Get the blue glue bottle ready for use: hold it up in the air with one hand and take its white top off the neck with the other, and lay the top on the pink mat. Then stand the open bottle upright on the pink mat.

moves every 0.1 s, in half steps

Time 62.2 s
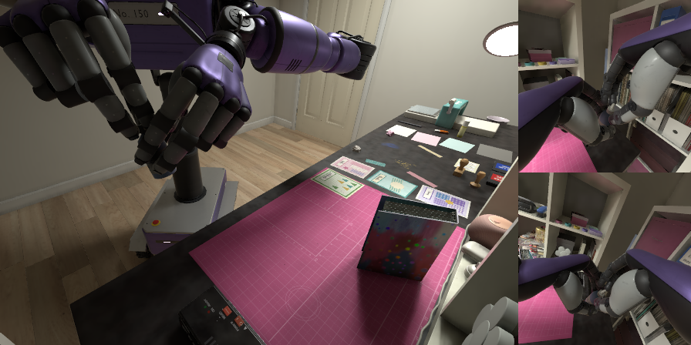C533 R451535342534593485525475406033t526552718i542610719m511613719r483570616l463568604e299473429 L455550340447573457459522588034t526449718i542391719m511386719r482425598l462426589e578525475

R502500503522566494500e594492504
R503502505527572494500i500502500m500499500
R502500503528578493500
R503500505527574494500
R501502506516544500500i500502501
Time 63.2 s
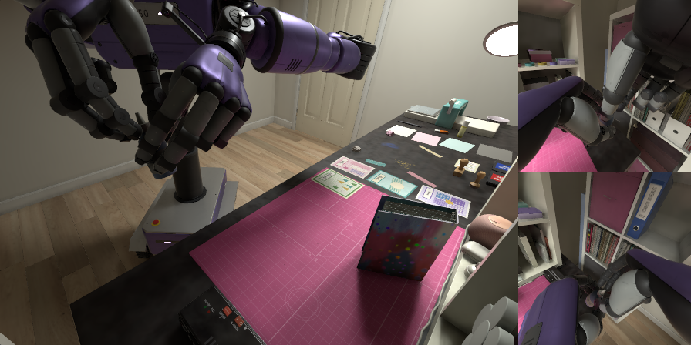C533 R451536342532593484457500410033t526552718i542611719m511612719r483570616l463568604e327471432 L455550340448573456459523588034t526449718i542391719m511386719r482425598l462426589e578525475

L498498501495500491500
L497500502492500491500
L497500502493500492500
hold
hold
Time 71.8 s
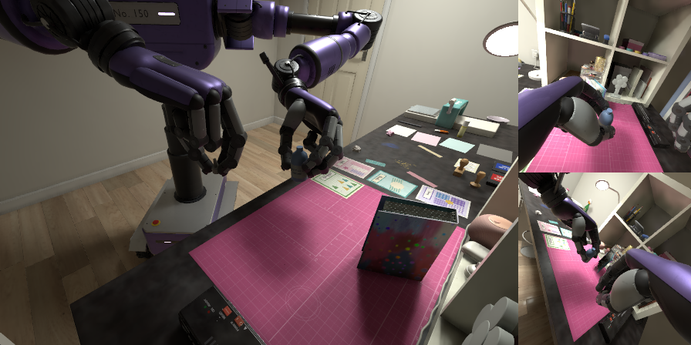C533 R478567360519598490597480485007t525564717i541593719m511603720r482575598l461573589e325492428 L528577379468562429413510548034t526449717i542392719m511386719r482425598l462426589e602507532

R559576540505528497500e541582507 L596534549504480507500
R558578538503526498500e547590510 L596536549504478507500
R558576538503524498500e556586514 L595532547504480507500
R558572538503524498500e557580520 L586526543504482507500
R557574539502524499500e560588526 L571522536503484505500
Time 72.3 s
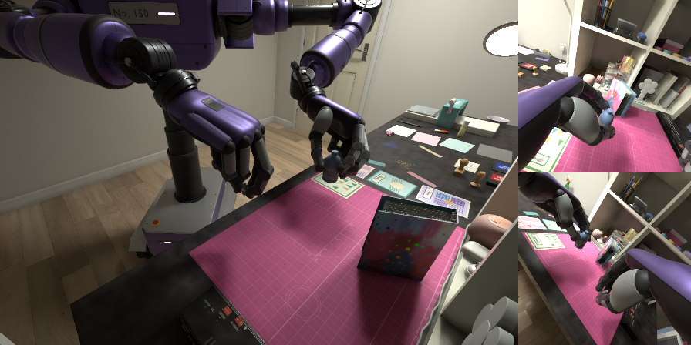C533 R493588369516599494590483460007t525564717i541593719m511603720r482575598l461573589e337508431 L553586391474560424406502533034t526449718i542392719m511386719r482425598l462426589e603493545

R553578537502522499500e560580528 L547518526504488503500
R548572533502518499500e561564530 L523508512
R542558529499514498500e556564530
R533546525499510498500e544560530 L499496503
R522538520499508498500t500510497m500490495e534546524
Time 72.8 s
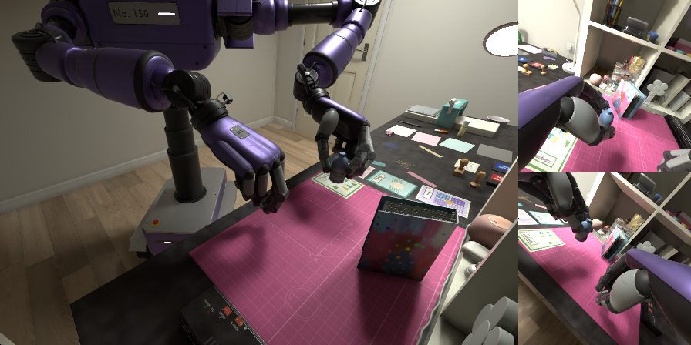C533 R504605375514599496584486447007t525564717i541593719m511603720r482575598l461573589e351522438 L557588393477561424404501529034t526449718i542392719m511386719r482425598l462426589e603491547

R516528516
R510518513496502497500
R505506509
hold
R500498504500500500500
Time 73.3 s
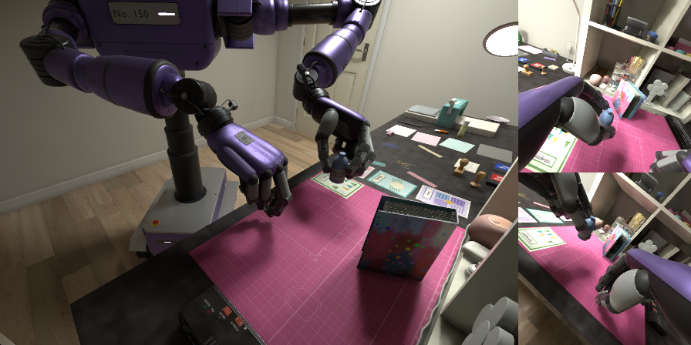C533 R506609377515599494583485446007t526564717i541593719m511602719r482575598l461573589e353526440 L557588393477561424404501529034t526449718i542392719m511386719r482425598l462426589e603491547

Rt499508498i500498499m500493497
R498496505t499507498i500499499
Ri500499500
hold
hold
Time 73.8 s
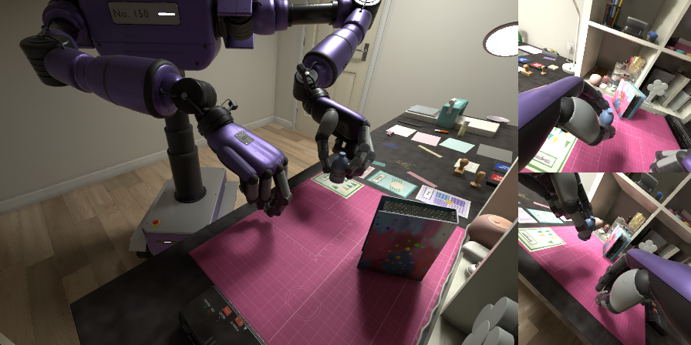C533 R506609377515599494583485446008t525563717i542593719m511602719r482575598l461573589e353526440 L557588393477561424404501529034t526449718i542392719m511386719r482425598l462426589e603491547

R497496504
hold
hold
hold
R498510505
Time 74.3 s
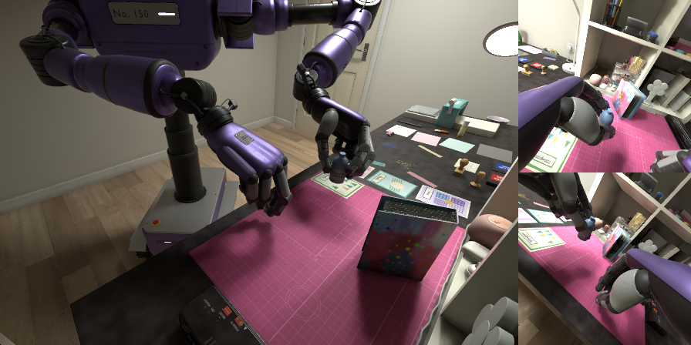C533 R506609377515599494583485446008t525563717i542593719m511602719r482575598l461573589e353526440 L557588393477561424404501529034t526449718i542392719m511386719r482425598l462426589e603491547

R497522506
R496526505t500509498m499493497
R497518504t500508498
R496512505
R497510506
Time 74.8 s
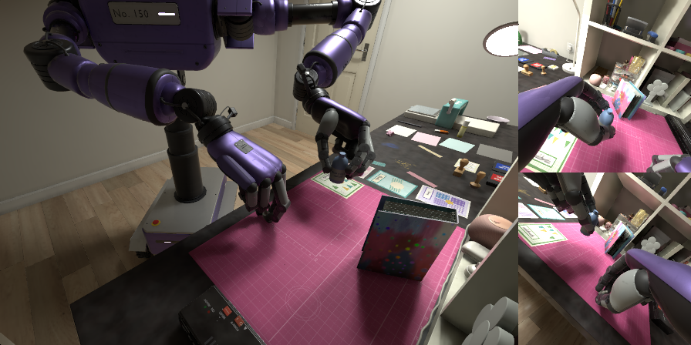C533 R505615377515599495583485446008t526563718i542593719m511602719r482575598l461573589e353529441 L557588393477561424404501529034t526449718i542392719m511386719r482425598l462426589e603491547

R497508504
R497506504
Rt499509497i499498499
Rt500510497i499497499m500492497
R500506504t500511497i499496498m500491496
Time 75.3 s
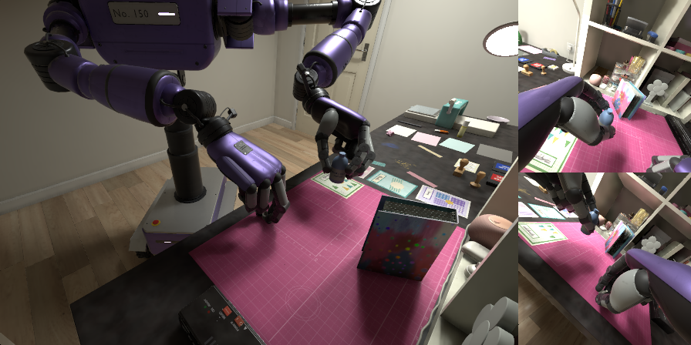C533 R505615377514599495583485446007t526564717i541593719m511602719r482575598l461573589e353530441 L557588393477561424404501529034t526449718i542392719m511386719r482425598l462426589e603491547

hold
Rt500508498i499498499m500493497 Lt503478494i498509497m499513495
Rt500503499i500499500m500498499
R497504504t500499500i500501501m500501500l500500501
R497502504t500498500i500502500m500502500l500500501
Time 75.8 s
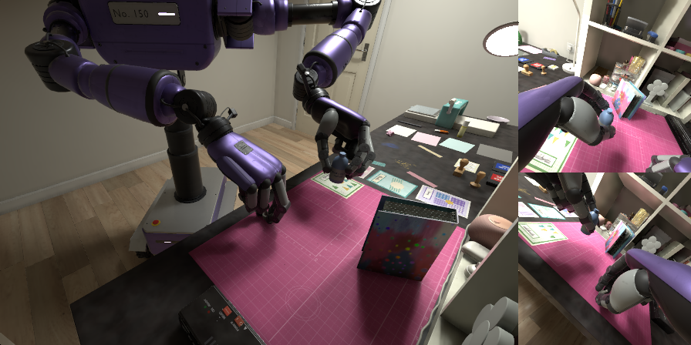C533 R505615377514599495583485446009t526564717i542594719m511604720r482575598l461573589e353530441 L557588393477561424404501529034t527449718i542392719m510387719r482425598l462426589e603491547

R499500503t500496500i500504500m500502500l501500500
Rt500495500i500505500m500503500l501500500
Rt500485500i500514500m500511499r501496505l502497506
Rt500483501i500516500r501494507l501499506
R496496505t500483502m500504500r500499508l501498505
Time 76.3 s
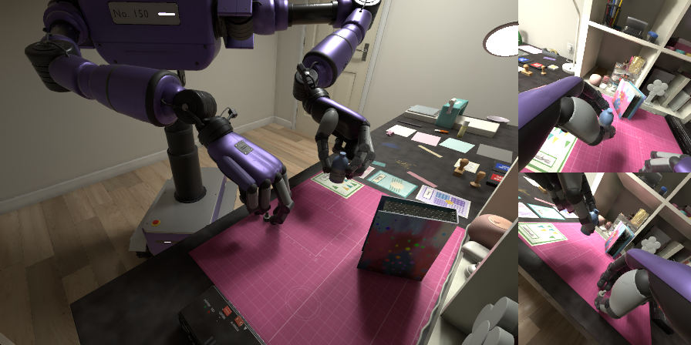C533 R506615377515599495583485446035t526552716i542611719m511615719r483570604l462571595e353530441 L557587393477561424404501529034t527449718i542392719m510387719r482425598l462426589e603491547

R496484505t500487502i500504501r500499507l502496506
R494466506l502496506e503488498
R490438506t500502500r500500504l501498505e492474491
R480420505499502498500t500508500r500500504l500500503e479470482
R456418499500506496500l500501502e450474473
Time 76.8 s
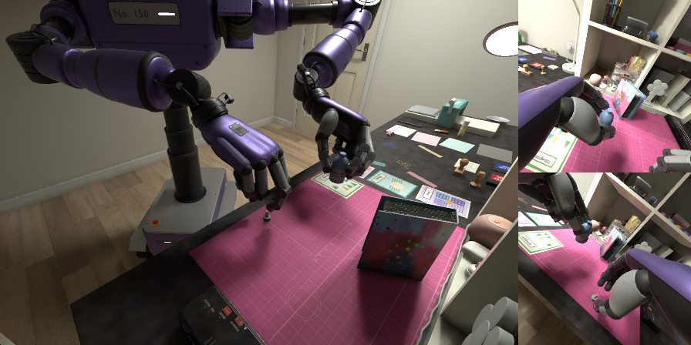C533 R503601378517598493581482444039t526548718i542613720m511614719r483570613l463567602e348523437 L557588393477561424404501529034t527449718i542392719m510387719r482425598l462426589e603491547

R433424494502508495500t500505500r499500504l500501502e425480469
R417430491503510494500e410488470
R415434492505510493500e408492476 Lt501478494
R417438491506508494500e412492483
R417440491506508494500e419490486
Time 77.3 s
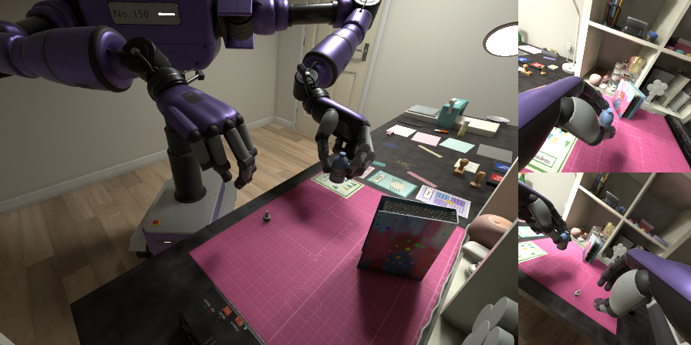C533 R482582374527596488572472436036t526551718i542613720m511613719r482570616l462568604e320519428 L557587393477561424404501530034t527449718i542392719m510387719r482425598l462426589e603491547

R417438491506510494500e419488491
R418440493505510497500
R428444495505508497500
R440456495504506500500
R464476497504502503500
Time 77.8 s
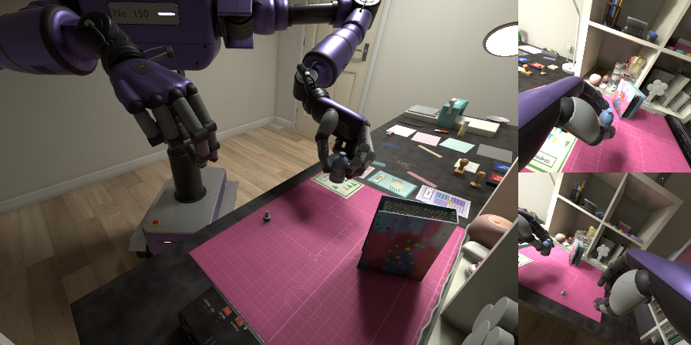C533 R464567372533593486563467430036t526551718i542613720m511613719r482570616l462568604e298518427 L557588393477561424404501530034t527449718i542392719m510387719r482425598l462426589e603491547

hold
hold
R502498503
L498500501
R497496502500500500500 L490514494
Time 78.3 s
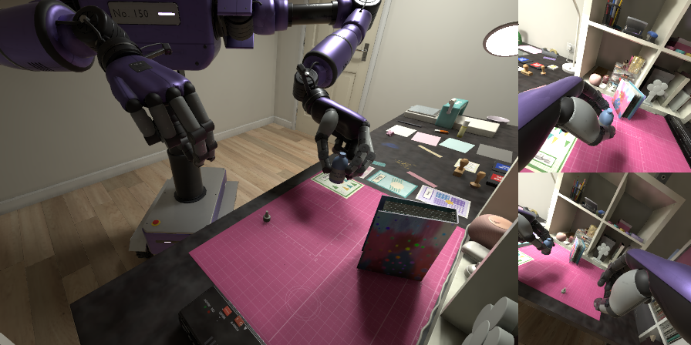C533 R463567372532594488564469430036t526551718i542613720m511613719r482570616l462568604e297516427 L557588393477561424404501529034t527449718i542392719m510387719r482425598l462426589e603491547

L480534484500498500500
L472552475
L469560474
L474560478
L478554485
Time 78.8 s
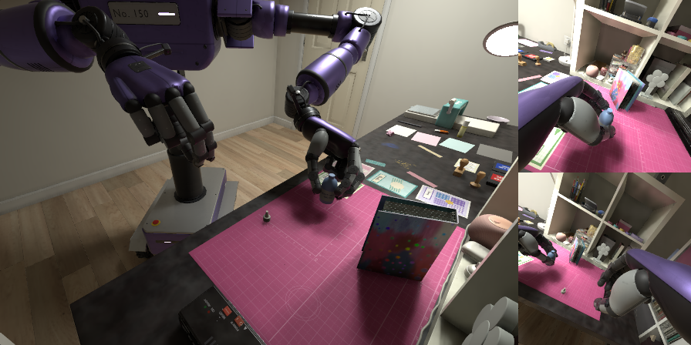C533 R463567372532594488564469430036t526551718i542613720m511613719r482570616l462568604e297516427 L550603386478561424404501529034t527449718i542392719m510387719r482425598l462426589e603506535

L486542492501498502500
L492532498
L498524501
R500498504 L498518501
L499512503
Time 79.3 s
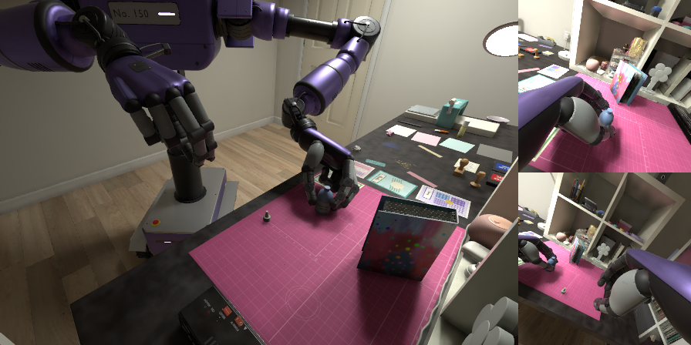C533 R463567372532594488564469430036t526551718i542613720m511613719r482570616l462568604e297516427 L548611384478561424404500528034t527449718i542392719m510387719r482425598l462426589e602513531

L499508503
L502502503
hold
Lt500478494i498510497m500512496
hold
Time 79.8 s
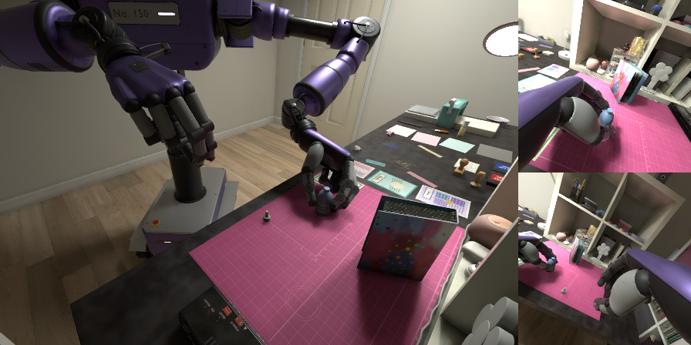C533 R463567372532594488564469430036t526551718i542613720m511613719r482570616l462568604e297516427 L548611384478561424404500528034t526449718i541392719m510387719r482425598l462426589e602514530

Lt500483496i499508498m500509497
Lt500494499i500503499m500503499l501500500
Lt500501500i500499500m500499500l500500501
Lt500502500i500498500m500498500l500500501
Lt500503500i500497500m500497500l501500500
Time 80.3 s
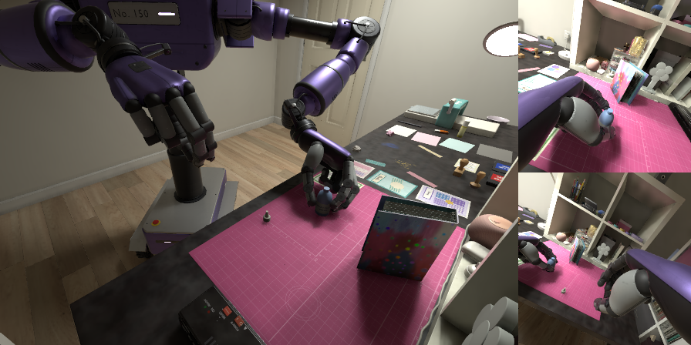C533 R463567372532594488564469430036t526551718i542613720m511613719r482570616l462568604e297516427 L548611384478561424404500528039t526452718i542390719m511384719r482425598l461426590e602514530

Lt500503500i500496500m500496500l501500500
Lt500511499i500485500m500489500r501504505l502503504
Lt500512500i500483500m500488500r501505507l500502505
Lt500509500m500492500r501503511l501503509
Lr500501507l500501504
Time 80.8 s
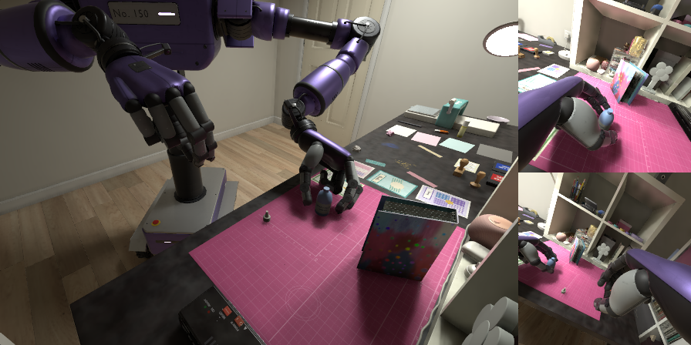C533 R463567372532594488564469430036t526551718i542613720m511613719r482570616l462568604e297516427 L548612384478561424404500528067t526465718i542372719m511371719r483430608l462430597e602514530

Ll501500503
Lr499500504l501500503
hold
Lr500500504l500500503
Lr500500503l500501502
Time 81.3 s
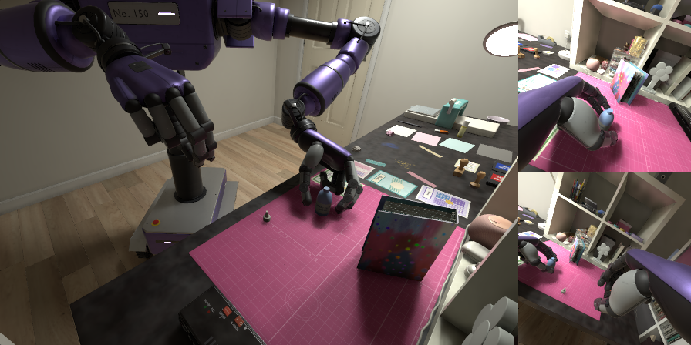C533 R463567372532594488564469430036t526551718i542613720m511613719r482570616l462568604e297516427 L548612384478561424404500528068t526466718i542372719m511371719r483430614l462430602e602514530

Ll500501502
Ll501501502
L500498504
L502490512e497518499
L505484520e500510509
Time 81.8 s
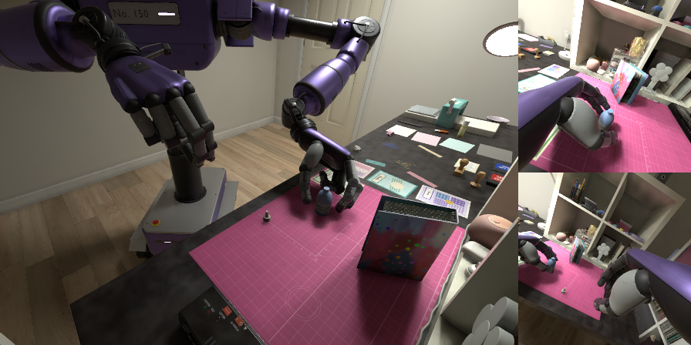C533 R463567372532594488564469430036t526551718i542613720m511613719r482570616l462568604e297516427 L549611385478561424404500528068t526466718i542372719m511371719r483430616l463431604e602514531

L507484524
L504488516
L501494506
L502498503
L503496505
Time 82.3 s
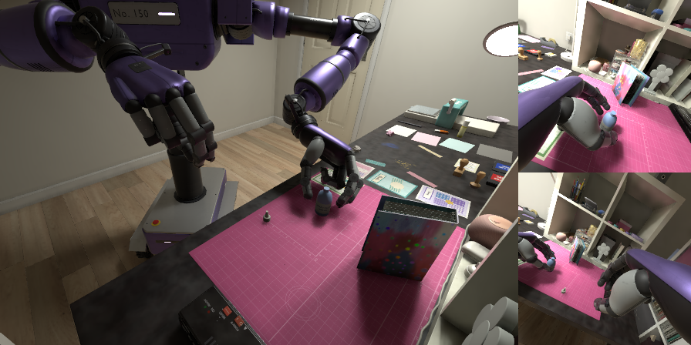C533 R463567372532594488564469430036t526551718i542613720m511613719r482570616l462568604e297516427 L549609388478561424404500528068t526466718i542371719m511371719r483430616l463431604e602511534

L502494508e497522495
L502494508e499520498
L502496508e498522497
L501492506e497522495
L500496509e498524497
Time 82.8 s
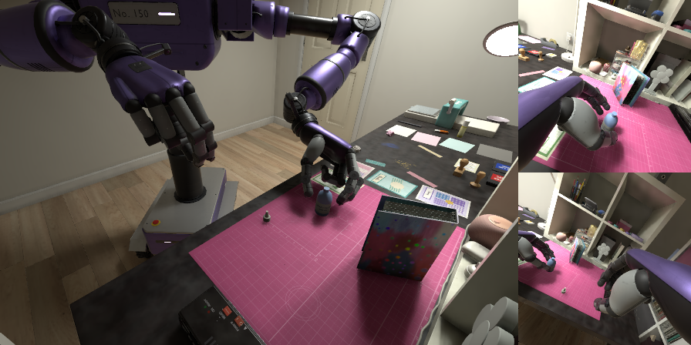C533 R463567372532594488564469430036t526551718i542613720m511613719r482570616l462568604e297516427 L550607390478561424404500528068t526466718i542371719m511371719r483430616l463431604e603509535

L502494508e498522497
L502498508e498524497
L503492505e496528497
L502496508e496530497
L502496508e497530499
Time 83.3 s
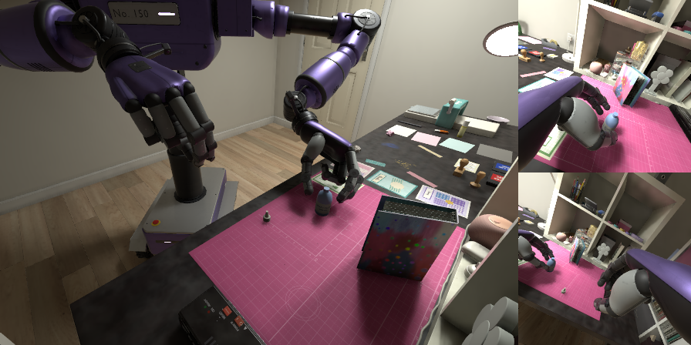C533 R463567372532594488564469430036t526551718i542613720m511613719r482570616l462568604e297516427 L550607391478562424404500528068t526466718i542371719m511371719r483430616l463431604e603508536

L503494505e498528501
L504494507e498528501
L502494508e499528503
L503496510e497534504
L504492507498498501500e499540510
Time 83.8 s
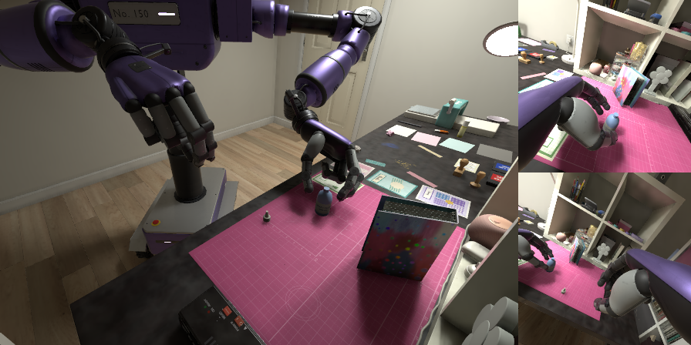C533 R463567372532594488564469430036t526551718i542613720m511613719r482570616l462568604e297516427 L550606392478562425404501529068t526466718i542371719m511371719r483430616l463431604e603505536

L506494510500496500500e497550511
L508492509e497562523
L509492511499496498500e496572530
L512490514497496499500e497568536
L512490516e499548531
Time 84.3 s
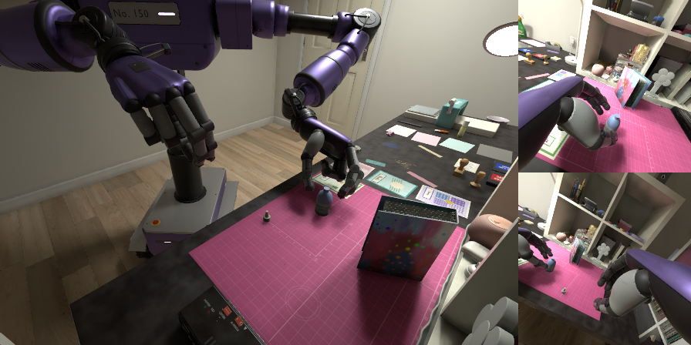C533 R463567372532594488564469430036t526551718i542613720m511613719r482570616l462568604e297516427 L551605393480562424403501526068t526466718i542371719m511371719r483430616l463431604e603507537

L502492515499504503500e495592572
L500486516498506505500e494584575
L515482526499502503500e496558566
L512472521
L504478516
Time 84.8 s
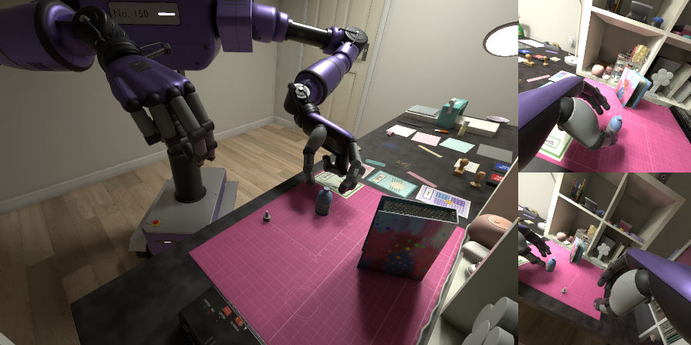C533 R463567372532594488564469430036t526551718i542613720m511613719r482570616l462568604e297516427 L552601396478562425404500529068t526466718i542371719m511371719r483430616l463431604e601523556

L500482512
L500482512
L501480513
L501482513
L502476515e504488486
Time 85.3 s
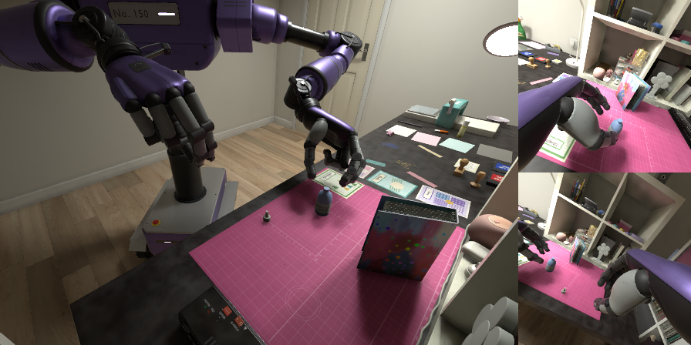C533 R463567372532594488564469430036t526551718i542613720m511613719r482570616l462568604e297516427 L553597399478562425404500528068t526466718i542371719m511371719r483430616l463431604e599528565

L504446516e498502505
L505418520e486534524
L503406521e486534517
L503412517
L502426512
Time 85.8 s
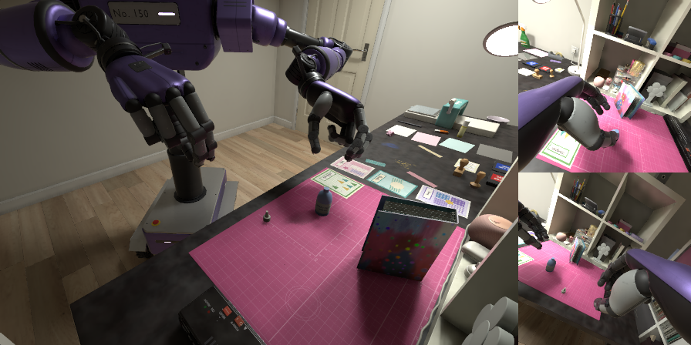C533 R463567372532594488564469430036t526551718i542613720m511613719r482570616l462568604e297516427 L554576404477562425404499528068t526466718i542371719m511371719r483430616l463431604e594536577

L503442510e509488479
L501468506e512484473
L499490503
hold
hold
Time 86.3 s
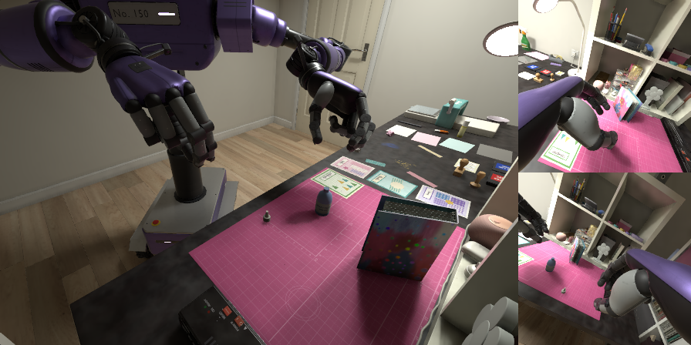C533 R463567372532594488564469430036t526551718i542613720m511613719r482570616l462568604e297516427 L554571404478562424404500528068t526466718i542371719m511371719r483430616l463431604e594536579

hold
hold
L502500503
hold
hold
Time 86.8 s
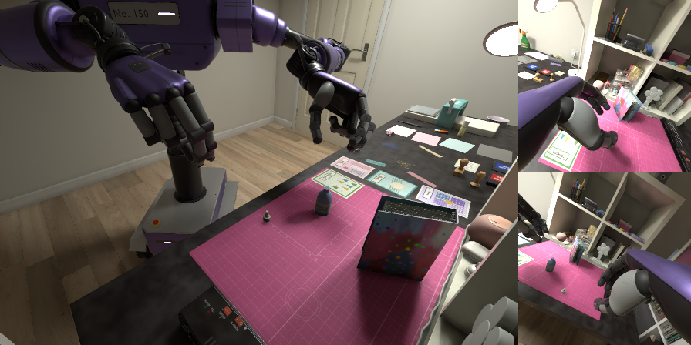C533 R463567372532594488564469430036t526551718i542613720m511613719r482570616l462568604e297516427 L554571404478561424404500529068t526466718i542371719m511371719r483430616l463431604e593537580

hold
hold
hold
hold
hold
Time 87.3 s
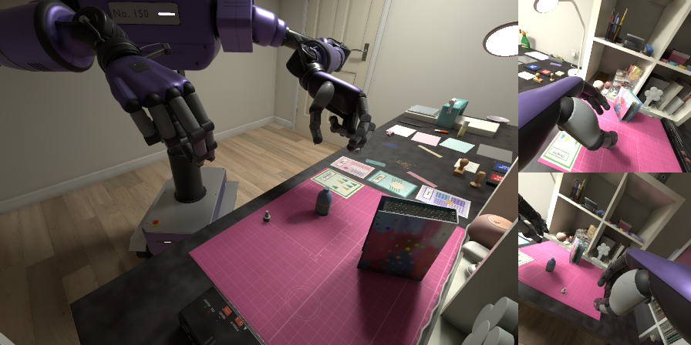C533 R463567372532594488564469430036t526551718i542613720m511613719r482570616l462568604e297516427 L554571404478561424404500528068t526466718i542371719m511371719r483430616l463431604e593537580

hold
hold
hold
hold
hold
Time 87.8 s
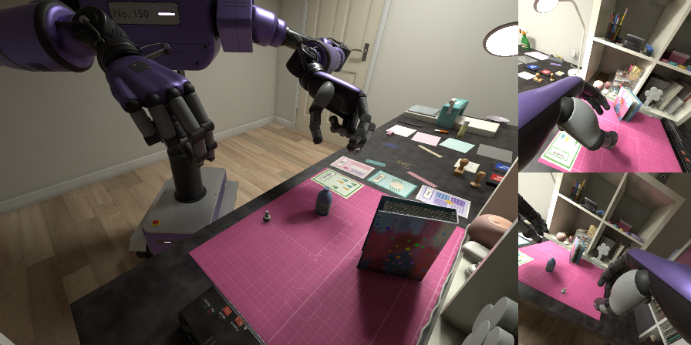C533 R463567372532594488564469430036t526551718i542613720m511613719r482570616l462568604e297516427 L554571404478561424404500528068t526466718i542371719m511371719r483430616l463431604e593537580

done
